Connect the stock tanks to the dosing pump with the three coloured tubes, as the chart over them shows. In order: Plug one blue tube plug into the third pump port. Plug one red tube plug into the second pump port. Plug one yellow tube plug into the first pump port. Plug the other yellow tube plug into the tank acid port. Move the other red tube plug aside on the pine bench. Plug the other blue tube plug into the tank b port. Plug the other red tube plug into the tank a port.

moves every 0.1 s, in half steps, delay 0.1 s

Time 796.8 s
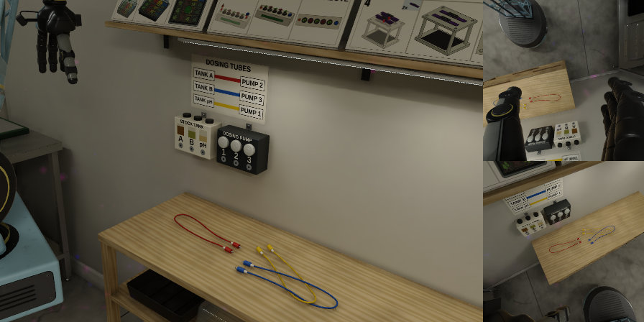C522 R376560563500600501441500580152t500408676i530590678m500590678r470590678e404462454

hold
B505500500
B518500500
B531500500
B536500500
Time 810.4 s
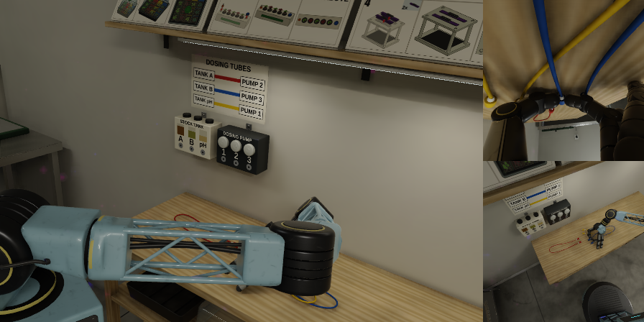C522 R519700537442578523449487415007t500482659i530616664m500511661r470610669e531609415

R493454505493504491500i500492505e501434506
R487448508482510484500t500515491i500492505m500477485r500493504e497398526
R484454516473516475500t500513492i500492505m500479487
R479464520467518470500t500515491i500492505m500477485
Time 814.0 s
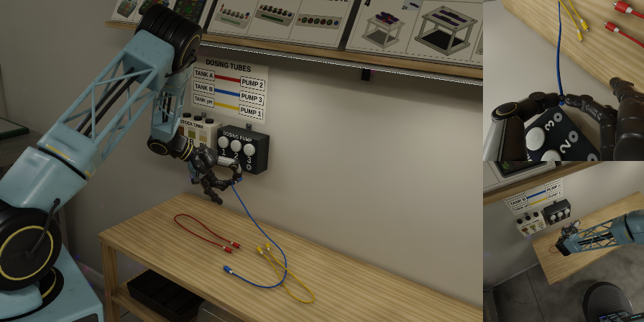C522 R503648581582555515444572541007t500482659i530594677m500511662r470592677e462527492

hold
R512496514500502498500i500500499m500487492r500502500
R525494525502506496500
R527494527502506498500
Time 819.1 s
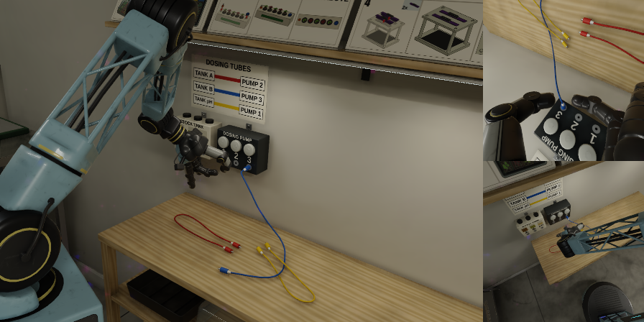C522 R489639573571570514440548564027t500474658i530624658m500524660r470623659e461514479

R493504461521552509500i500502498r500503497e498500504
R492504463523552507500e498500502
R492502463522550505500e498500502
R492502463522550505500e498500502
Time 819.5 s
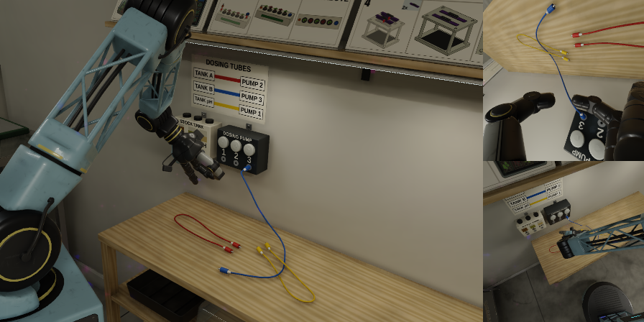C522 R487639564569573500467531589027t500474658i530622659m500524660r470622659e460514479

R494504465522550503500r500504496e498500502
R494504465520550502500e498500502
R492502463520552500500e498500502
R492502463520552498500
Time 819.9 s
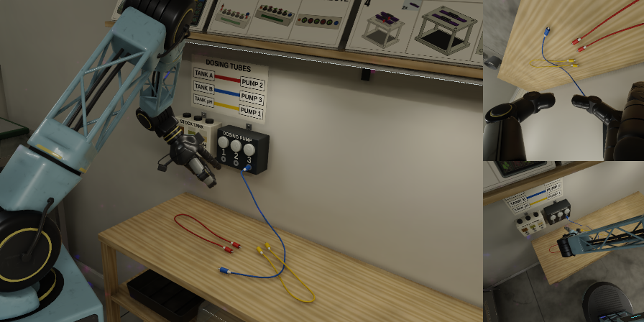C522 R486640556565575487502515599027t500474658i530622659m500524660r470622659e460513479

R492502465520550498500
R494502467518550498500
R494504465519550496500
R494512465517550496500e504504500
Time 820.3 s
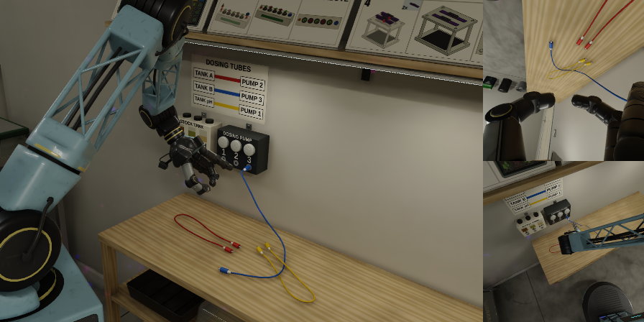C522 R484641548559577475540499592027t500474658i530622659m500524660r470622659e458512479

R494550469515542496500e516524518
R497594477511532495500e523548541
R497620490504518497500e523566555
R500626498502506500500e525576559
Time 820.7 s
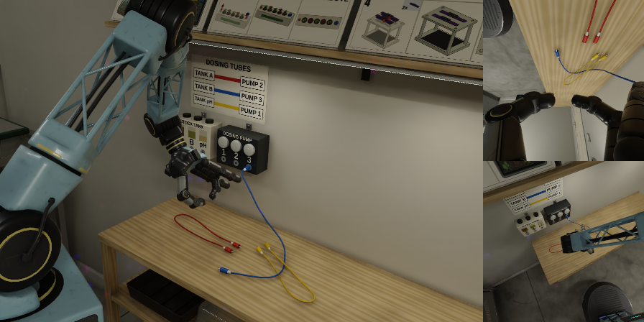C522 R483655542553578467564488576027t500474658i530622659m500524660r470622659e462521486

R510620513e525580557
R523606529e522584553
R536582549e519578545
R545558562e518570536
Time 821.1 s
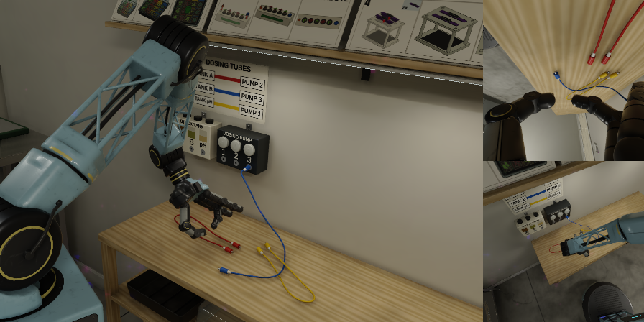C522 R486680547553578466565489575027t500474658i530622659m500524660r470622659e467540498

R547548562e516566530
R542548553
R526542535
R512534518
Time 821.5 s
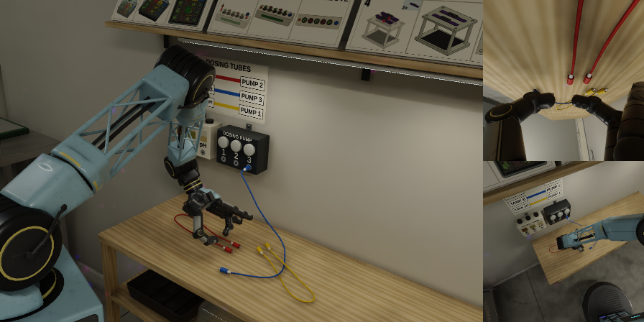C522 R496692559552578466565489575027t500474658i530622659m500524660r470622659e470553505

R503518506
hold
R500498498
hold
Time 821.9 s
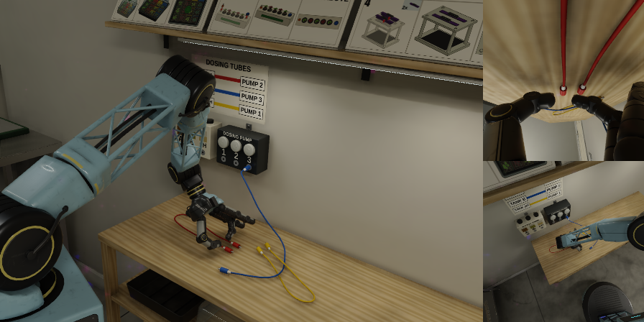C522 R496695560553578467565488575027t500474658i530622659m500524660r470622659e469555506

hold
hold
R500502500
R502506498
R502508496
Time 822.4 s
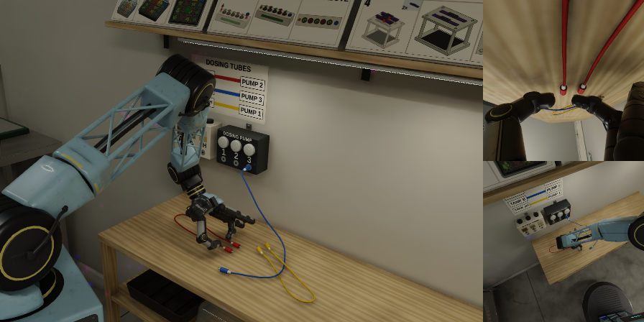C522 R497695560553578467565488575027t500474658i530622659m500524660r470622659e470555506

R503508494
R503508494500498500500
R502510496
R502510498
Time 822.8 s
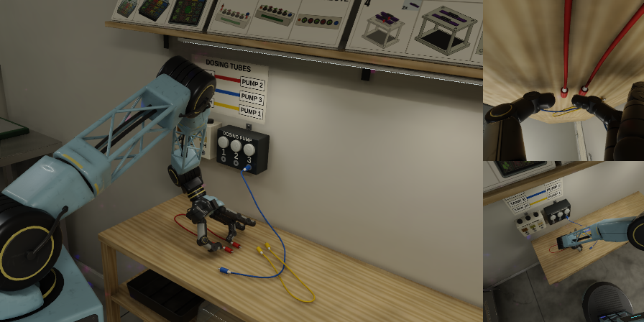C522 R497697559553578468564488576027t500474658i530622659m500524660r470622659e470556506

R502510498
R500510498
R500508500
R500508500
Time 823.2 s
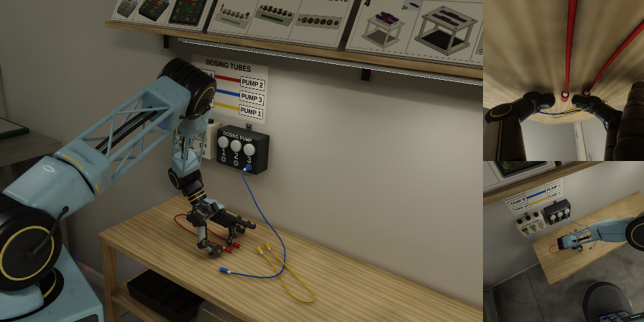C522 R497699559553578468564488576027t500474658i530622659m500524660r470622659e470558506

R500510500
R500500500
Ri500502498
Ri500504497
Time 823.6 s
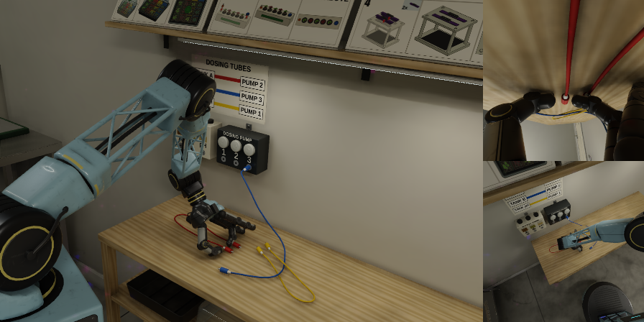C522 R497700559553578468564488576027t500474658i530622659m500524660r470622659e470558507

hold
Ri500502498
hold
Rr500503498
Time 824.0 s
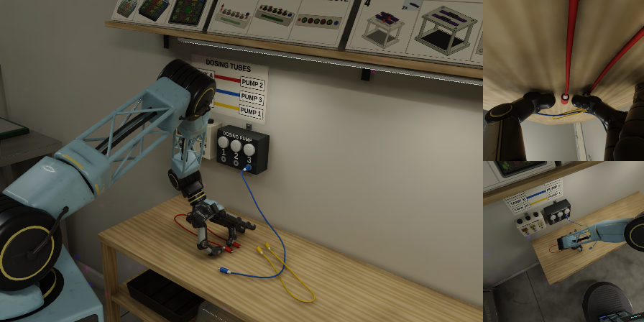C522 R497700559553578468564488576027t500474658i530625657m500524660r470622659e470558507

R502500500t500503500m500496500
R502500502t500505500m500495500
R504502502m500495500
Rt500504500m500495500
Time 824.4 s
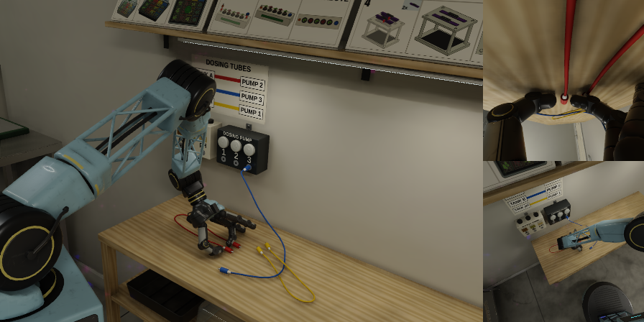C522 R498700559553578468564488576019t500478657i530625657m500520660r470624657e470558507

Rm500495500
Rt500503500m500495500
Rt500503500m500495500
Rt500504500m500495500
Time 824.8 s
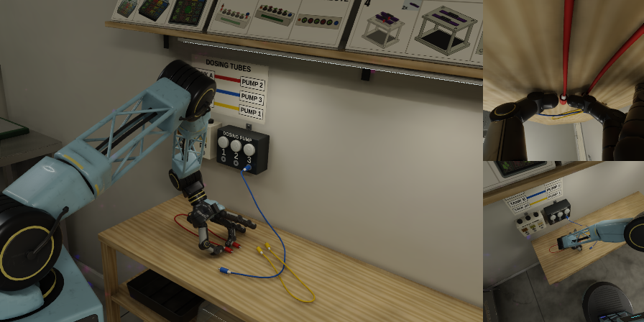C522 R498700559553578468564488576011t500481658i530625657m500515660r470624657e470558507

R500502500t500504500m500495500
Rt500501500m500499500
Rt500502499i500498502m500495497r500498502
Rt500502498i500495504r500495504
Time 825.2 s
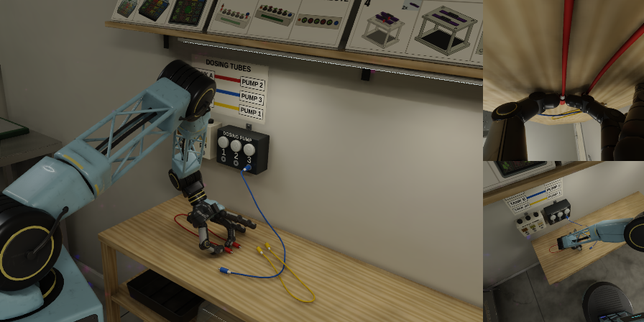C522 R498700560553578468564488576008t500482658i530624658m500513660r470624658e470558507

Rt500503498m500494497r500494505
Rt500504498i500496503m500493497r500494505
R500502500i500494504r500495504
Rt500505498i500494505m500492496r500496503
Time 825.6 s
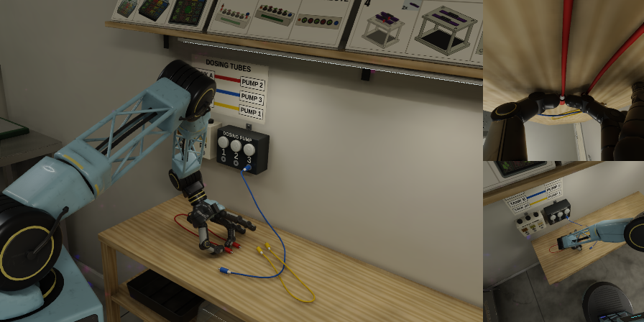C522 R498700560553578468564488576008t500482658i530620660m500512660r470618663e470558507

Rm500491496r500496503
hold
R498492498t500507497i500492506m500490495r500496503
R498474496i500493505m500489494
